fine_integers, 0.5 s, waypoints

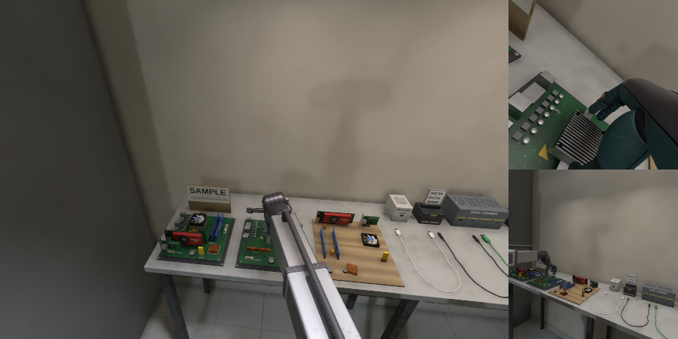R 798 120 60, 0 0 -100, 100 -9 0, 67, tips 15 7 122, 24 88 123, 6 88 123, -9 31 77, -18 32 68. Base. Camera 44 173 782, 85 1 -52, 2 -100 0
79753,11988,5951,-23184,-21150,36,6656,1527,666,12226,2377,8818,12285,650,8825,12311,-867,3088,7727,-1788,3174,6803,0,0,0

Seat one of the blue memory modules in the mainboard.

79608,11468,7066,-23506,-20796,51,5401,1528,1430,12227,2375,8027,12288,649,8161,12311,-866,3088,7827,-1788,3256,7049,5,17,2
